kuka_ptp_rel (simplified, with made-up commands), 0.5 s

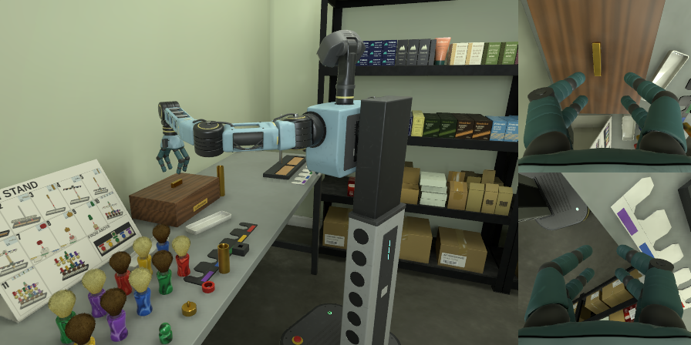R joints 98 72 -110 140 -99 80 -97, 320 -219 72, 0 0 -100, 97 -25 0, 30, tips 18 -23 131, 19 23 131, -19 23 131, -19 -23 131. L joints 86 64 -74 78 -94 100 -144, 518 427 178, 1 0 -100, -92 -38 -1, 49, tips 19 33 131, 19 -33 131, -19 -33 131, -19 32 131. Torso joints 698. Base. Camera -615 1063 553, 69 -66 -30, -70 -72 -1

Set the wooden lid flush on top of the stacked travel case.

R: PTP_REL {A1 -0.01, A2 -0.05, A3 0.00, A4 -0.09, A5 0.03, A6 -0.02, A7 -0.05}
R: GRIP(30.4)
L: PTP_REL {A1 2.39, A2 2.70, A3 1.82, A4 1.24, A5 0.99, A6 4.26, A7 -1.35}
L: GRIP(50.4)
